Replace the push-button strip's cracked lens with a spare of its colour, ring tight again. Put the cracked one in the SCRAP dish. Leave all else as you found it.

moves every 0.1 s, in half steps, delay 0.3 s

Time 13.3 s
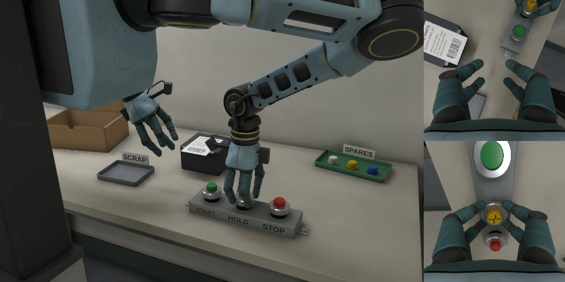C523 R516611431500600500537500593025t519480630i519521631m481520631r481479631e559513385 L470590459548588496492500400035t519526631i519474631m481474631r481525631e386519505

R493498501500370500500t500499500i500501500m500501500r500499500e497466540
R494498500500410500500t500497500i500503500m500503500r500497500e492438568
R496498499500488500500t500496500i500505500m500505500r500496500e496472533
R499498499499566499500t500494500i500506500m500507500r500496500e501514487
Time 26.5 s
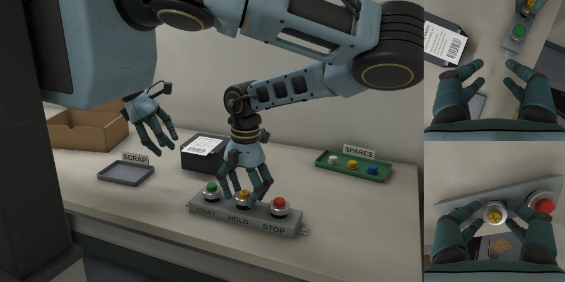C523 R515610431499600500571500430042t518471630i519529631m481529631r481471631e557523376 L470590459548588496492500400035t519526631i519474631m481474631r481525631e386519505

R499500499500658500500
R499500499500658500500
R499500499500658500500
R499500499500652500500e493514493
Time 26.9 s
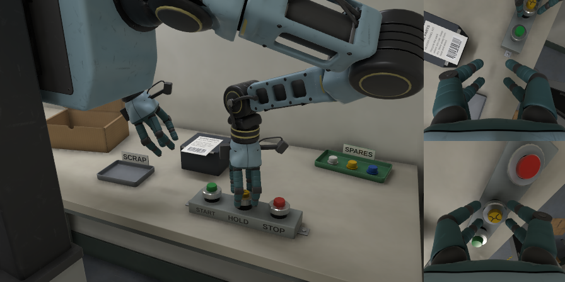C523 R515610431499600500495500400042t518471630i519529631m481529631r481471631e556525374 L470590459548588496492500400035t519526631i519474631m481474631r481525631e386519505

R499498499500612500500
R499498501500568500500
hold
R499500499
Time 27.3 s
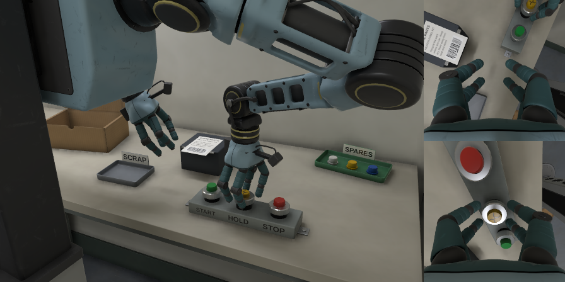C523 R515610431500600500430500429042t518471630i519529631m481529631r481471631e555528371 L470590459548588496492500400035t519526631i519474631m481474631r481525631e386519505

hold
hold
R499498499500456500500t500505500i500494500m500495500r500506500
R497498500500414500500t500511500i500488500m500489500r500512500
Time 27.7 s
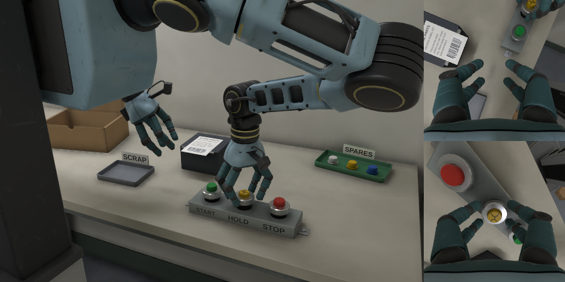C523 R515610431500600500408500461042t518471630i519529631m481529631r481471631e555528371 L470590459548588496492500400035t519526631i519474631m481474631r481525631e386519505

R497496500501376499500t500511500i500488500m500489500r500512500
R497496500501362499500t500508501i500495500m500489500r500511500
R499496499501356499500t500503499i500492497m500494498r500507498e507482513
R499496499499354499500t500508496i500482493m500485494r500515494
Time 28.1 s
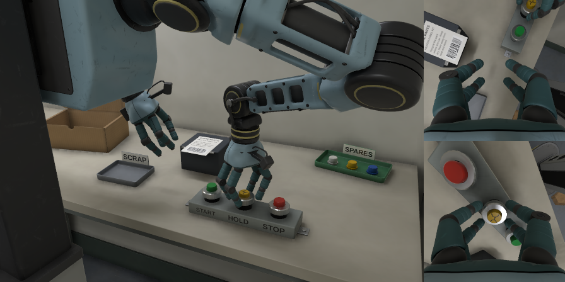C523 R515610431500600500415500447032t518476631i519524631m481524631r481476631e555528371 L470590459548588496492500400035t519526631i519474631m481474631r481525631e386519505

R499498499499354499500t500513494i500475489m500478490r500522490
R497496500500354500500i500477490
R497496500500354500500
R497496500500354500500i500478491e509480514
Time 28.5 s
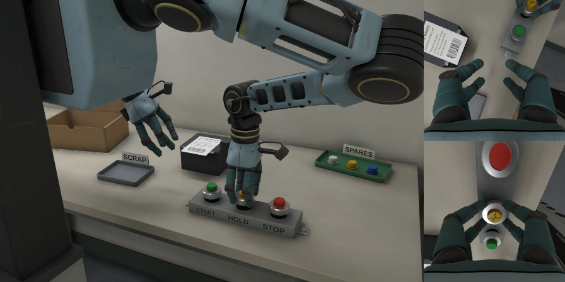C523 R515610431500600500473500404027t519478631i519522631m481521631r481479632e556526373 L470590459548588496492500400035t519526631i519474631m481474631r481525631e386519505

R497496500501354499500
R497496500501354499500
R499496501500354500500
R499496501500354500500
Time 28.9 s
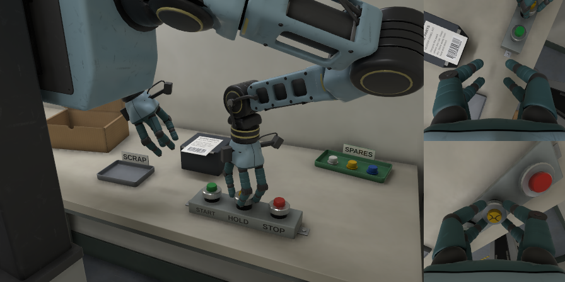C523 R515610431500600500548500412026t519479630i519521631m481521631r481480631e557524375 L470590459548588496492500400035t519526631i519474631m481474631r481525631e386519505

R499496501500354500500e506480517
R497496500501354499500
R497496500501352499500
R497496500500352500500
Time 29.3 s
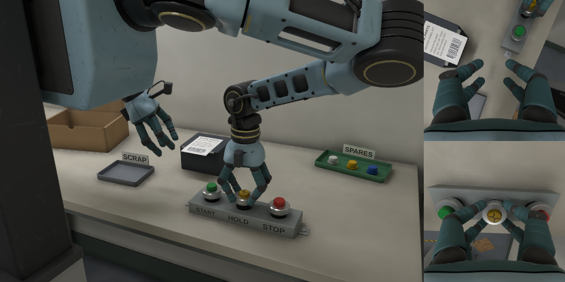C523 R515610431500600500595500470026t519479630i519521631m481521631r481480631e558521377 L470590459548588496492500400035t519526631i519474631m481474631r481525631e386519505

R497496500500354500500
R497496500500354500500e504476521
R497496500500354500500
R497496500500354500500
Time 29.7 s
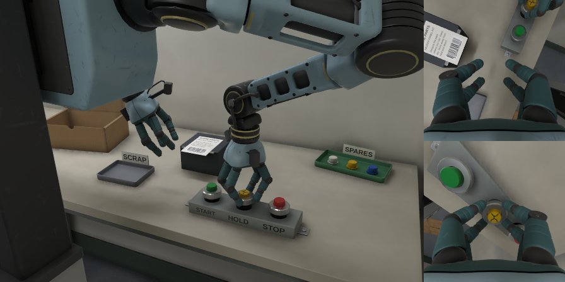C523 R515610431500600500589500546026t519479630i519521631m481521631r481480631e559518379 L471590459548588496492500400035t519526631i519474631m481474631r481525631e386519505

R496496501499354499500
R497496500501354499500
R497496500501354499500
R497496500500360500500e502470527
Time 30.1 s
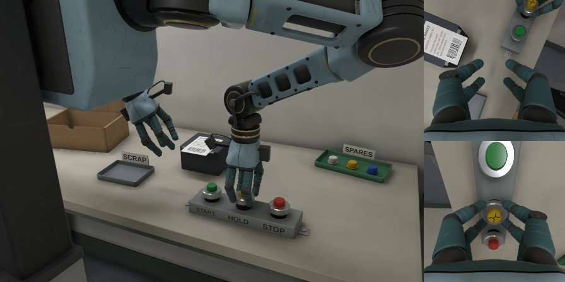C523 R516610431500600500541500591026t519479630i519521631m481520631r481480631e559515382 L471590459548588496492500400035t519526631i519474631m481474631r481525631e386519505

R497498500499396499500
R497498500499438499500
Ri501478491m501481492r501522490
hold
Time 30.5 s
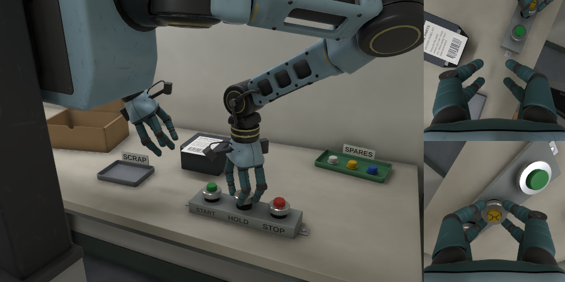C523 R515610431500600500457500590025t519479630i519521631m481520630r481479631e559512385 L470590459548588496492500400035t519526631i519474631m481474631r481525631e386519505

hold
Ri501479491m501481492r501522491
R499494499t499507498i501485495m501487496r501515495
R500466500i501485495m501487496r501515495
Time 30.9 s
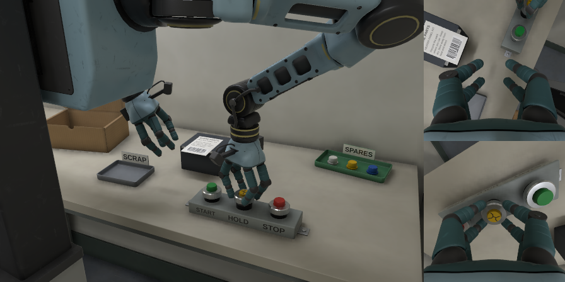C523 R515610431500600500435500576026t519479630i519521631m481520630r481479631e559510388 L470590459548588496492500400035t519526631i519474631m481474631r481525631e386519505

R506438506500506500500i501485495m501487496r501515495
R521428524500538500500i501485495m501487495r501515494
R540436542500574500500t499509498i501484495m501486495r501516494
R557458559500606500500t499510497i501482493m501483494r501519493
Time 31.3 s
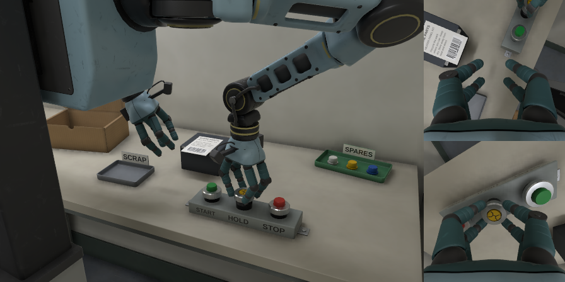C523 R515607431500600500435500576026t519479630i519521631m481521631r481479631e559509387 L470590459548588496492500400035t519526631i519474631m481474631r481525631e386519505

R568476570500624500500t499512496i501480492m501481493r501521492
R573492575500632500500i501479492m501480492r501522491
R573502575500634500500i501479492m501480492r501522491e494510531
R567522569503634500500i501479492m501480492r501522491e492516540
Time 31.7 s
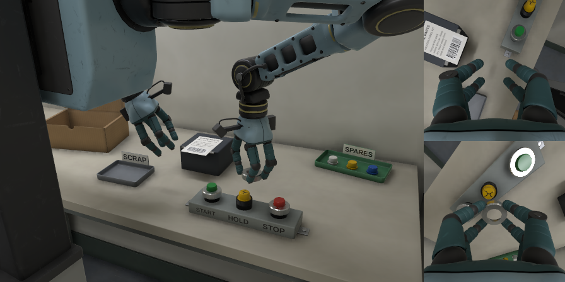C523 R522598437500600500467500594026t519479630i519521631m481520630r481479631e560505384 L470590459548588496492500400035t519526631i519474631m481474631r481525631e386519505

R557542562503634500500i501479492m501480492r501522491
R543568545501634499500i501479492m501480492r501522491
R528586531501628499500i501479492m501480492r501522491
R514596514501600499500i502479492m502480492r501521491
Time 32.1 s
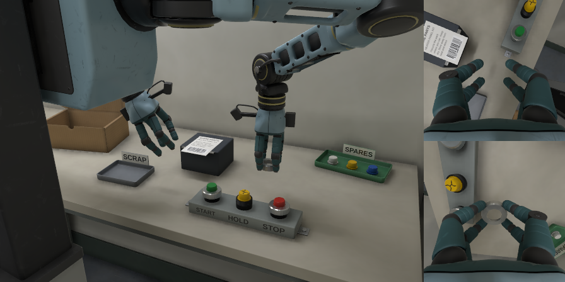C523 R533599449500600499536501593026t519479630i519521631m481520630r481479631e560507387 L470590459548588496492500400035t519526631i519474631m481474631r481525631e386519505

R504594504501564499500i502479492m502480492r502521491
R500578500i502479491m502480492r502521491
R497558497501512499500i502479491m502480492r502521491
Ri502479491m502480492r502521491
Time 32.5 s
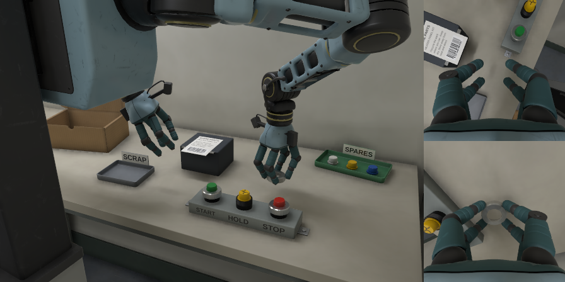C523 R537612454499600499585501553026t519479630i519521631m481520630r481479631e558513393 L470590459548588496492500400035t519526631i519474631m481474631r481525631e386519505

R499516499i502479492m502480492r502521491
Rt500507498i502486495m502487495r502515495
Ri502486495m502487495r502515495
Ri502486495m502487495r502515495
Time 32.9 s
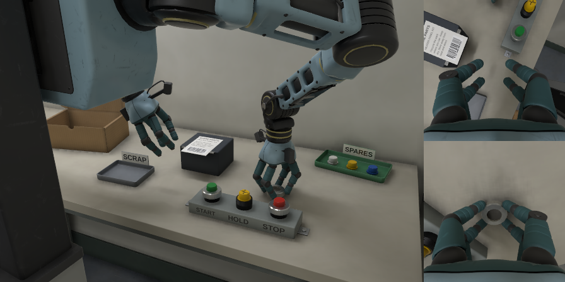C523 R537621454500600499589501546026t519479630i519521631m481520630r481479630e555519396 L470590459548588496492500400035t519526631i519474631m481474631r481525631e386519505

Rt499508498i502485495m502487495r502515495
Rt499506499i501489497m501490497r501511497 L504500496
Rt500502499i500496499m500497499r500504499 L528504480
Rt500499500i500501500m500501500r500499500 L559506463
Rt500497500i500503500m500503500r500497500 L586510447
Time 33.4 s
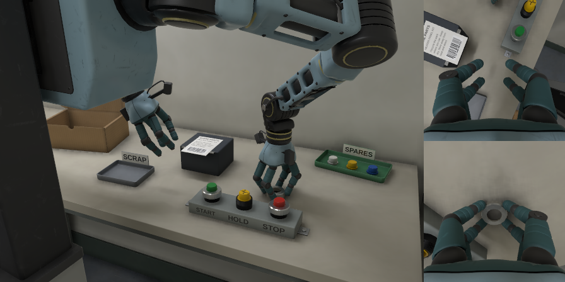C523 R538622454500600499589500546026t519479630i519521631m481521630r481479631e555519396 L470590459548588496492500400035t519526631i519474631m481474631r481525631e386519505

R499492499t500495500i500505500m500505500r500495500 L602512437
R499460499503504500500t500493500i500507500m500507500r500493500 L607512432e629534467
R500422497504508501500 L607510429e626530458
R507390501511524506500t500498500i500503500 L609510430e620526450
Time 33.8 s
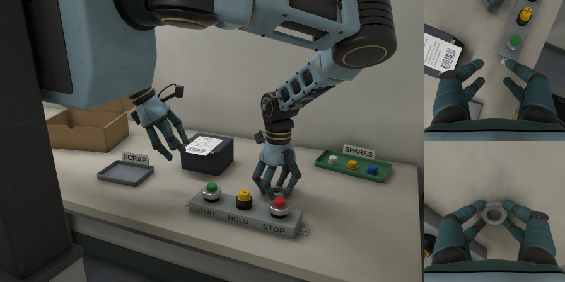C523 R537621454500600499589500546032t519476630i519524631m481523630r481476631e555519396 L479591454548588496492500400035t519526631i519474631m481474631r481525631e394522505

R518378507518540507500t500504501i500497500m500498501r500503500 L609510430
R543390522525554508500t500504500i500493499m500494500r500507499 L609512430
R568410536528560508500t500503500i500497500m500497500r500503500 L607510432
R594440550530564507500t500505499i500492499m500492499r500508499e507478465 L599510437
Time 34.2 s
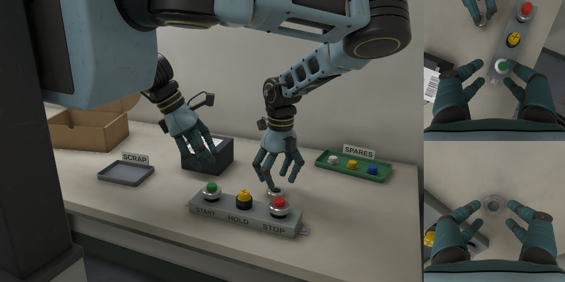C523 R538613454499600502591500542043t519470630i519529631m481529630r481471631e558515392 L494593446547588496492500400035t519526631i519474631m481474631r481525631e414527499

R606466560531564503500t500501500i500501500m500501500r500499500 L587508446
R613484564531564500500t500499501i500502501 L561506462
R615494566531564497500i500503501m500503501
R616496564531564494500
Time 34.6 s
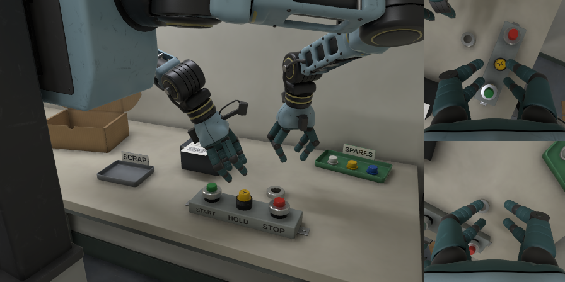C523 R546598459497599516599500514033t519475631i519524630m481524631r481476631e560509383 L511595435547588496492500400035t519526631i519474631m481474631r481525631e430531489

R615498566532564490500
R615498566532564487500
R615502566531564486500
R616506567528564483500
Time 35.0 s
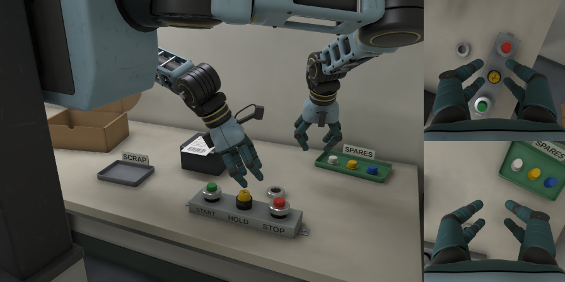C523 R567596471507594532597501476035t519474631i519525631m481526631r481475631e560510383 L518596430548588496492500400035t519526631i519474631m481474631r481525631e436532483

R612514566527562481500
R598530557520548483500
R579542548 L497498500
R551538531507514493500
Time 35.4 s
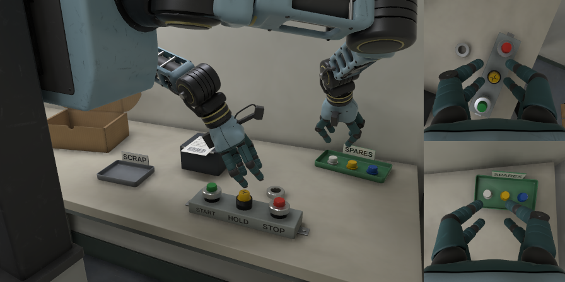C523 R585597481526588541584501445035t519474632i519525631m481526631r481474631e558513390 L519596430548588496492500400035t519526631i519474631m481474631r481525631e436532482

hold
hold
hold
hold
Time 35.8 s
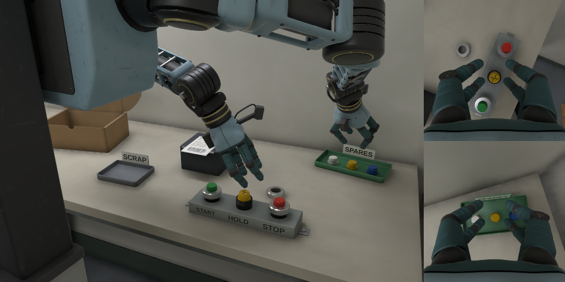C523 R598602488537583541573501432035t519474632i519525631m481526631r481474631e553520401 L519596431548588496492500400035t519526631i519474631m481474631r481525631e436532482

hold
hold
hold
hold
hold
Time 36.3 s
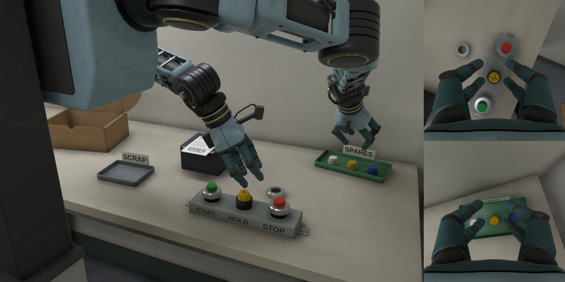C523 R599603489538583541573500432035t519474632i519525631m481526631r481474631e552521403 L519596430548588496492500400035t519526631i519474631m481474631r481525631e436532482

hold
R494520497 L497516500
R494544497 L499534501
R494562497 L500546500
R494566497 L500548500
R496554499 L497540500
R496542496 L497530500
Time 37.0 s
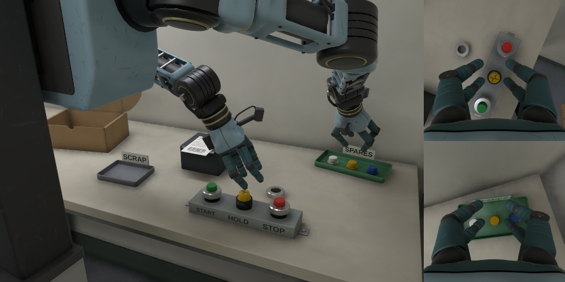C523 R599606489538582542573500432035t519474632i519525631m481526631r481474631e551522404 L519598431548588496492500400035t519526631i519474631m481474631r481525631e436533482

R496524496 L496518499
hold
hold
Rt500506500i500495500m500494500r500504501 Lt500494500i500505500m500505500r500494500
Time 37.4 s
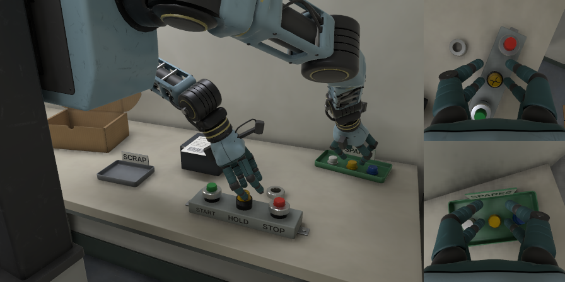C523 R599615489538583541573501432035t519474632i519525631m481526631r481474631e547528408 L519605431548588496492500400035t519526631i519474631m481474631r481525631e436535480

hold
Rt500506500i500494500m500494500r500504501 Lt500494500i500505500m500505500r500494500
Rt500505500i500495500m500495500r500505500 Lt500495500i500505500m500505500r500495500
Rt500504499i500496499m500495499r500505499 Lt500496498i500506498m500506498r500494498
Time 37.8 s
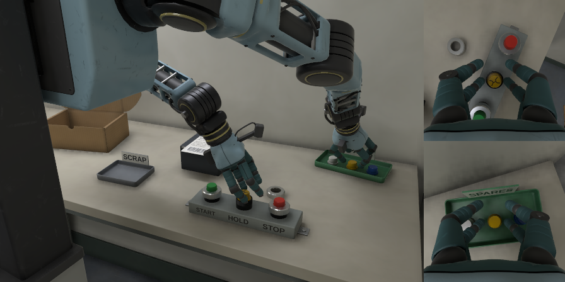C523 R599617488538582542573500432033t519475632i519525631m481525631r481475631e546530409 L519606431548588496492500400033t519524631i519475631m481475631r481524631e436536480

Rt500511496i500484494m500484494r500517494 Lt500489496i500517494m500517494r500482493
Rt500501500i500499500m500498500r500503500 Lt500484493i500525488m500526488r500473487
Ri500502501m500499500r500503500 Lt500488495i500519491m500524489r500475488
Lt500508504i500489505m500501501r500500501
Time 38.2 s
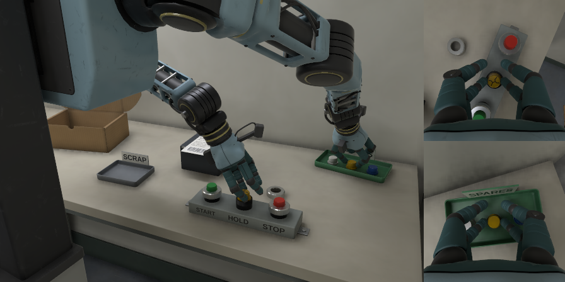C523 R599617488538582541573500432019t519483631i519518631m481518631r481480631e546530409 L519606431548588496492500400019t519517631i519482631m481481631r481519631e436536480

Lm500501501
Rr500504499 Lt500508503
Rm500497499r500505499 Lm500503500
Lm500504499r500497499
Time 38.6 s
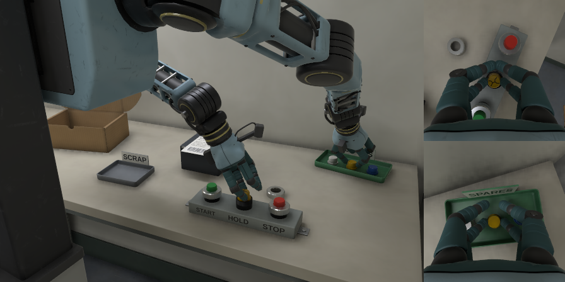C523 R599617488538582541573500432014t519485631i519515630m481518632r481481632e546530409 L519606431548588496492500400000t519508627i519496625m481482631r481517631e436536480

Rm500496499r500505499
Lm500504499r500496498
Rm500495499 Lm500504499
Rr500505499 Lr500495498
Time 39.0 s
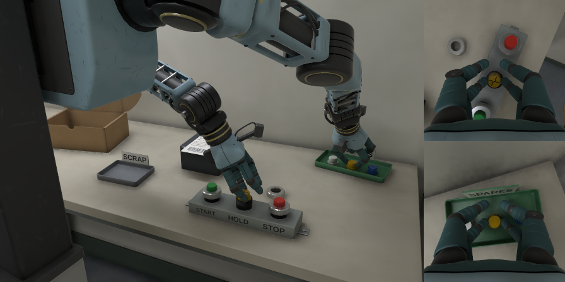C523 R599617488538582541573500432016t519484631i519516631m481519632r481482632e546530409 L519606431548588496492500400017t519517631i519484631m481481632r481519632e436536480

Rr500505498 Lm500505499
Rm500494498r500506498 Lm500505498r500495499
Lr500494499
Rm500493498 Lm500506498
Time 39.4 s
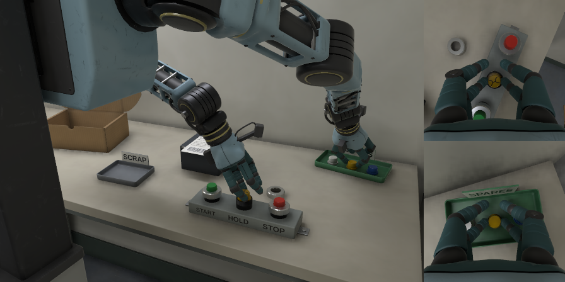C523 R599617488538582541573500432016t519484631i519517631m481519632r481482632e546530409 L519606431548588496492500400017t519517631i519483631m481482632r481519631e436536480

Rr500506498
Rm500493498 Lr500493498
R494474497 L492480503500498500500m500506498
R494436497500502500500m500492498 L483450509
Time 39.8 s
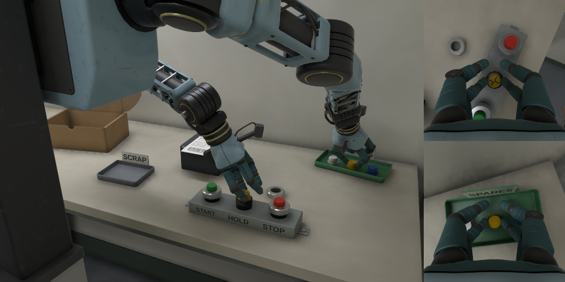C523 R599617488538582541573500432016t519484631i519517631m481519632r481482632e546530409 L519606431548588496492500400017t519517631i519483631m481482631r481519632e436536480

R484402490500504500500r500507498e554428454 L461434523500486500500m500507498r500492497
R469384478500508500500m500492497 L431440541500468500500
R442396459500512500500m500492497r500507497 L403460558500450500500
R415422441500516500500m500491497 L386480570500438500500m500508498r500492497
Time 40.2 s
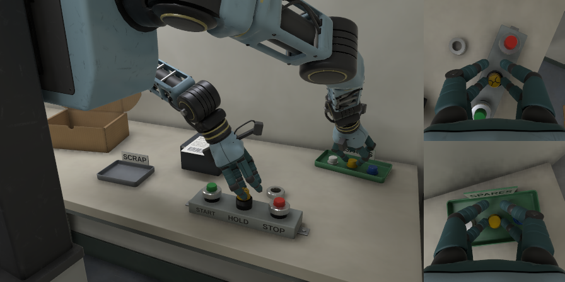C523 R598614488538583541573500432016t519484631i519517631m481518632r481482631e548528407 L518604431548588496493500400017t519517631i519483631m481482631r481519632e435535481

R396452428500516500500r500508497 L379490574500432500500
R385474423500516500500 L377496576500430500500r500491497
R381486419500516500500 L377500576501430501500m500509497
R378494419499516501500m500491497r500509497 L376500577501430501500
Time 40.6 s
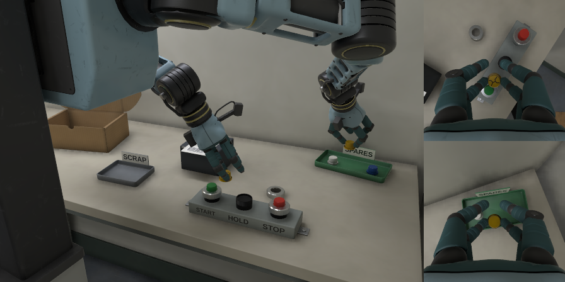C523 R592599484541582539569500428017t519484631i519517631m481518631r481482631e556516396 L506596439548588506513500401017t519517631i519483631m481482631r481518631e427534489

R377496417499516501500 L376502577501430501500
R378496416499516501500 L376500577501430501500
R378498416500516500500m500490497e501506473 L376502577501430501500m500510497r500491497e417490524
R379498417500516500500r500510497 L377500578501430501500e427470529
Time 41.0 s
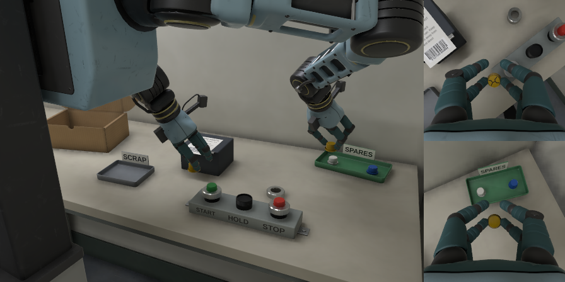C523 R575596472544582536563500422017t519484631i519517631m481518631r481482631e559514385 L488596451543588522547499412017t519517631i519483631m481482632r481518631e413536495

R379498417500518500500 L377500578501430501500r500490497e431460530
R377500417499518501500 L377502578501430501500e421464523
R377498417499518501500 L379504577501430501500m500511496
R377498417499516501500 L379510577501430501500
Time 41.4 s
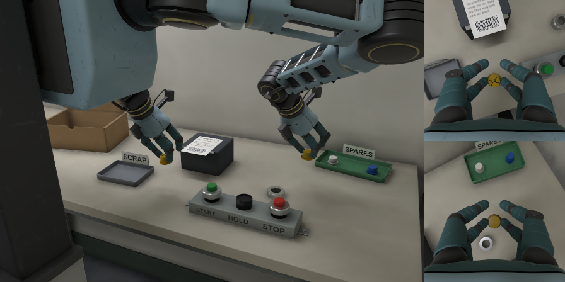C523 R557595459547582532556500417017t519484631i519517631m481518631r481482631e559515380 L469596463532588535575499434017t519517631i519483631m481482632r481518631e400536498

R378500416500516500500m500489497r500511497 L387524571501442501500r500489497
R378502416500516500500 L400542561501462501500m500511496
R388512423500514500500 L424546546501480501500e432482495
R403528433m500489496e478544554 L453534527
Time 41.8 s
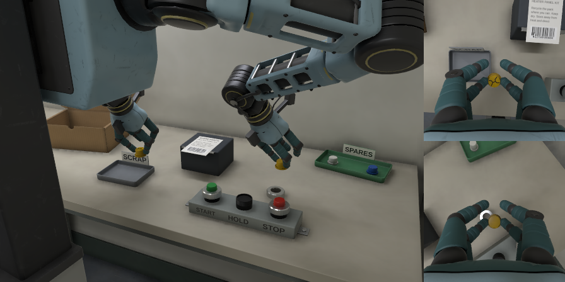C523 R539595447549582528549500413017t519484631i519517631m481518631r481482631e558518380 L451596475518588545594499465017t519517631i519483631m481482631r481518631e387531501

R430534451e480528557 L476518513m500511496
R460526469r500512497e487510544 Lm500512496r500488496
R482514485
R493504493499500501500m500489496r500512496
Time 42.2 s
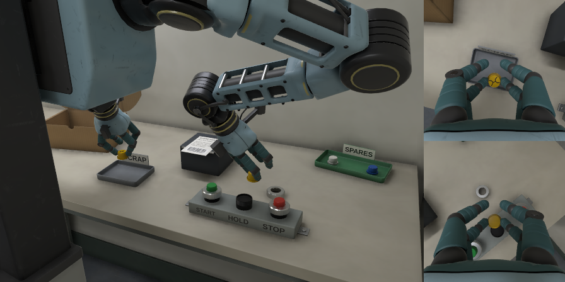C523 R523596436551582525543500410017t519484631i519517631m481518632r481482631e556526385 L439602483510588547598500480017t519517631i519483631m481482631r481518632e375529500

Lr500487496
hold
Rm500488495r500512495
Lr500487495
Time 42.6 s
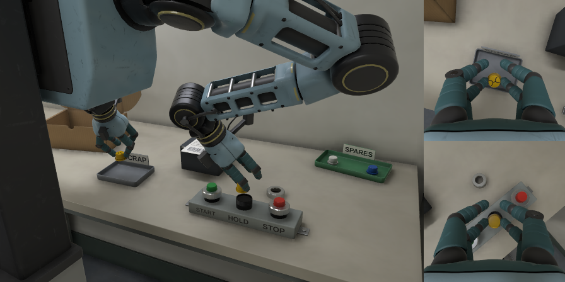C523 R517600431552582524542500409017t519484631i519517631m481518631r481482632e554527390 L437603484509588547598500481017t519517631i519483631m481482631r481518632e374528500

Rr500512495 Lm500513496
R501502499 L501500499r500486495
Rr500513496
R501502499m500487496
